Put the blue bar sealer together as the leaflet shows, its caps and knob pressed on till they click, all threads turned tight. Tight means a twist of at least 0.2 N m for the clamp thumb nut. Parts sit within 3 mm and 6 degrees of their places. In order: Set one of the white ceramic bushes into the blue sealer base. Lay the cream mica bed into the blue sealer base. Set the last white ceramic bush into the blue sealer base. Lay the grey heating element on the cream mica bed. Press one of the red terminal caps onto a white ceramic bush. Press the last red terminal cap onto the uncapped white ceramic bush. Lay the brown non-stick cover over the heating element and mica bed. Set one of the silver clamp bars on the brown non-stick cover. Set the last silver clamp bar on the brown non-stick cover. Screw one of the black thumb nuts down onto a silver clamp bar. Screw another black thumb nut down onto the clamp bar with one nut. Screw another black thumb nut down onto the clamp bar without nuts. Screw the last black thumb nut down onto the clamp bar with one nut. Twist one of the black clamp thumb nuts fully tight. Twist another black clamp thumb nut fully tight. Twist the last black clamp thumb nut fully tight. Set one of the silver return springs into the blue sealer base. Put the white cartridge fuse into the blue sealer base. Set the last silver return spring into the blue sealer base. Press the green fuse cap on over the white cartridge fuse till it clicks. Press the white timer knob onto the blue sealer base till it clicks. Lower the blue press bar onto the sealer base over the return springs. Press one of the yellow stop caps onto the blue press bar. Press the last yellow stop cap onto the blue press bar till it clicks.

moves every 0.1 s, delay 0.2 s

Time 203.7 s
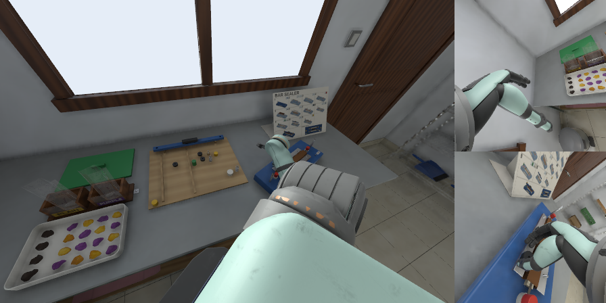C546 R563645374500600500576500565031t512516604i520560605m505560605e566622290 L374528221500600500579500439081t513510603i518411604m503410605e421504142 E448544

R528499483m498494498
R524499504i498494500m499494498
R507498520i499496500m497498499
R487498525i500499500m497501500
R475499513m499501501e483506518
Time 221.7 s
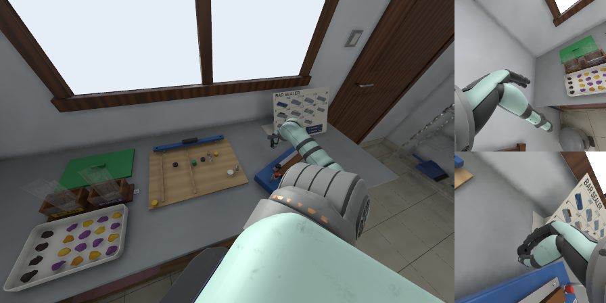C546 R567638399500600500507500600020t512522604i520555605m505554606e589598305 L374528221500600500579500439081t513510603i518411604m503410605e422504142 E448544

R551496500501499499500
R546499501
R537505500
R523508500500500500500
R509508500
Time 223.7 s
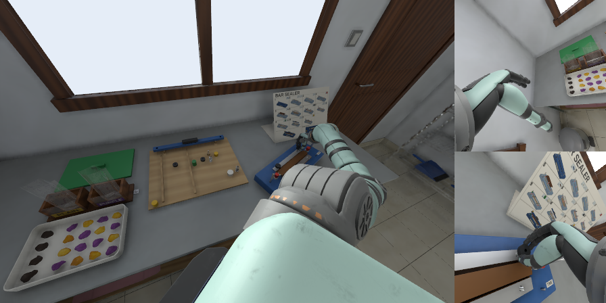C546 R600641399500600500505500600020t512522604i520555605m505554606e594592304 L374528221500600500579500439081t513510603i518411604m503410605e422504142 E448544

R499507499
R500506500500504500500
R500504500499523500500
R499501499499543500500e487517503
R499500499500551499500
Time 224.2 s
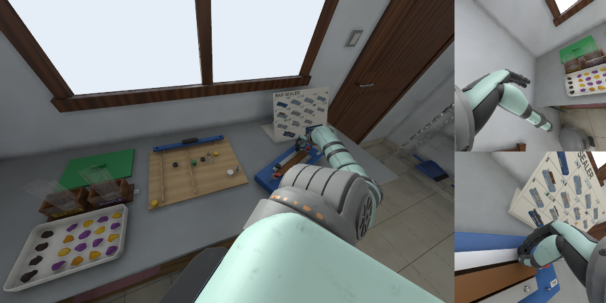C546 R600645399500600500507500600020t512522604i520554605m505553606e593593304 L374528221500600500579500439081t513510603i518411604m503410605e422504142 E448544

R500499500500550499500t503507499m500495498
R499499500500532499500
hold
hold
hold
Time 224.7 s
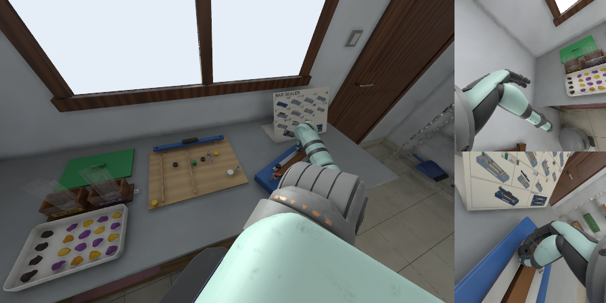C546 R601645399500600500575500566020t511522604i520554605m506554606e583602309 L374528221500600500579500439081t513510603i518411604m503410605e422504142 E448544

R499500500t502506499m500496499
R500501499t501502500i500499500m500499500
R504501493t500499500i500501500m500501500
R509501489t500498500m500501500
R513500493t499497500i500501500m500502500
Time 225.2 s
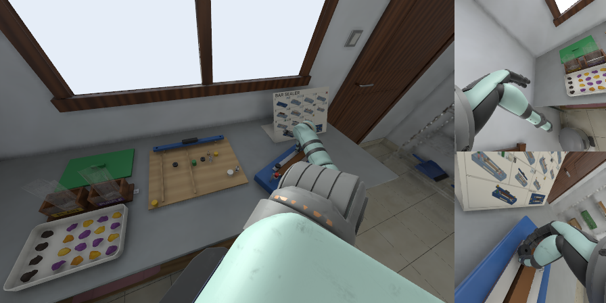C546 R600645399500600500576500565020t511521604i520554605m506554606e583602310 L374528221500600500579500439081t513510603i518411604m503410605e422504142 E448544

R511499502t499497500i500501500m500504500
R496499516t500496500i500504500m500506500
R479499525t500498500m500506500
R472498514m500506501
R477498495t507506500m500502500
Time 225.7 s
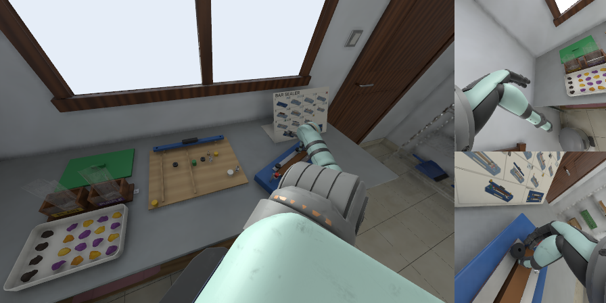C546 R604645400500600499576500565027t508517604i520557606m505556605e583601311 L374528221500600500579500439081t513510603i518411604m503410605e421504142 E448544

R499499476i500501500m500501500
R521498468
R528498483
R522498505i498494499m499495499
R505498520
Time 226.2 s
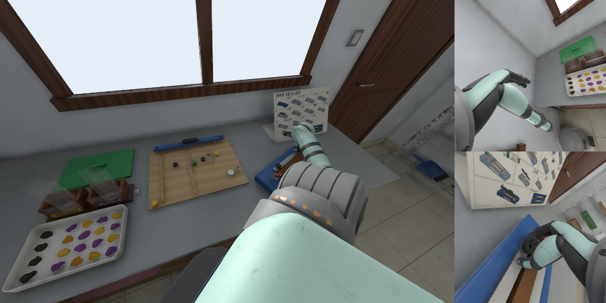C546 R600645395500600500576500565035t512518604i522566606m506565606e584604304 L374528221500600500579500439081t513510603i518411604m503410605e422504141 E448544

R484498526500501500500
R475498513m499501500
R478499494t504506500m500501500e498508492
R499499476t501502500e510506476
R521498469i500501500e517501470
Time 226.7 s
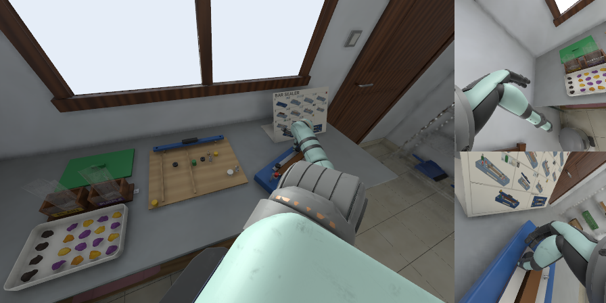C546 R598645403500600500576500565031t511516604i520560605m505560605e579603314 L374528221500600500579500439081t513510603i518411604m503410605e422504142 E448544

R528498483
R521498505i499495499m499495499
R505498520i499497500m498499500
R484498526i500499500
R475498513t504503500m500501500
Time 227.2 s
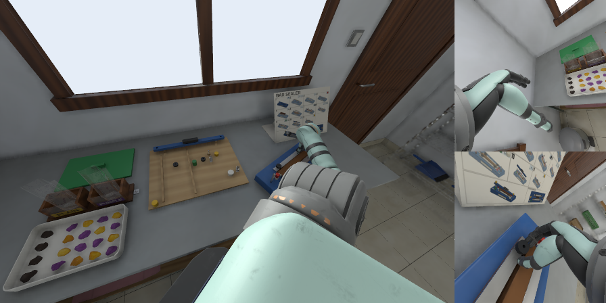C546 R604645397499600500576500565030t512518604i520562605m507559605e585602307 L374528221500600500579500439081t513510603i518411604m503410605e422504141 E448544

R478499494t505506500m500501500
R499499477t502502500
R521498469t500501500
R528498483
R521498505m499495499
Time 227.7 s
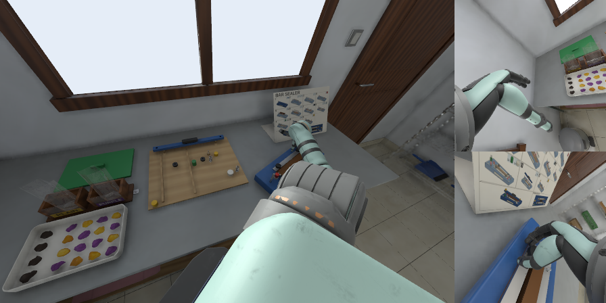C546 R597645398500600500576500565033t513518605i520561605m507566606e582604308 L374528221500600500579500439081t513510603i518411604m503410605e422504141 E448544

R505498520i499496500
R484498526i500499500
R474498514t504503500e489502512
R478499495t505506500m500501501e498507493
R499499476t502502500
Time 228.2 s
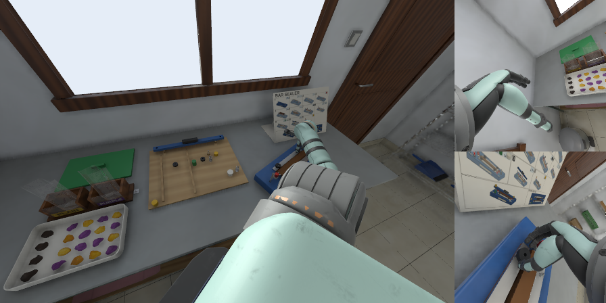C546 R601645403499600500576501565034t508513605i520560605m505560605e581602314 L374528221500600500579500439081t513510603i518411604m503410605e422504142 E448544

R520498469m500501500
R528499483
R522498505m499494499
R505498520m498499500
R486498525
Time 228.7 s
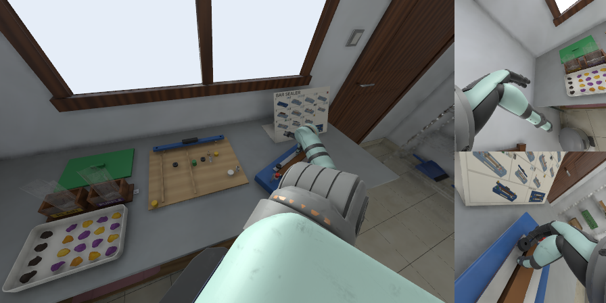C546 R602645395499600501576500566031t513518605i521563606m507561605e585603304 L374528221500600500579500439081t513510603i518411604m503410605e422504141 E448544

R475498513m500501500
R479499494t503506499m500501500
R499499476t501502500m500501500
R521498469e518500470
R528498483t500499500
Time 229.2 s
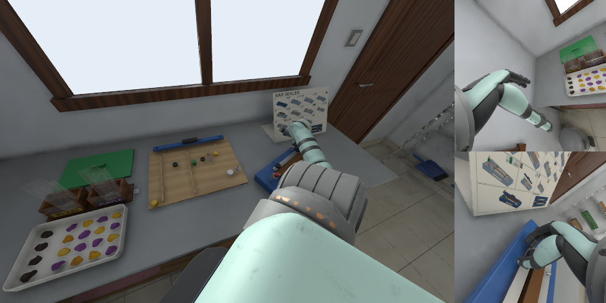C546 R596645401500600500576500565030t513518605i520561605m505560605e580604311 L374528221500600500579500439081t513510603i518411604m503410605e422504141 E448544

R521498505m499495499
R505498520i499497500
R486498525
R475498513t503504500
R479499494t503506500m500501500
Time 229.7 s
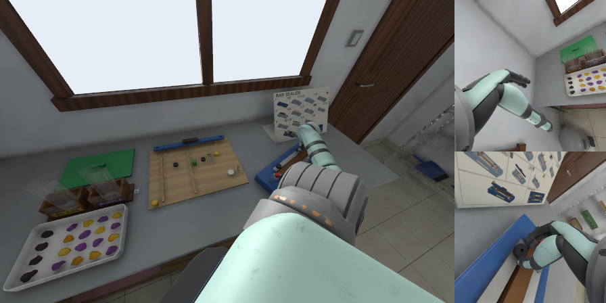C546 R603645400500600499576501565033t510514605i520561605m506559605e584601310 L374528221500600500579500439081t513510603i518411604m503410605e422504142 E448544

R500499477t501502500
R520498469
R527498483
R522498505m499495499
R505498520i499496499m498499500
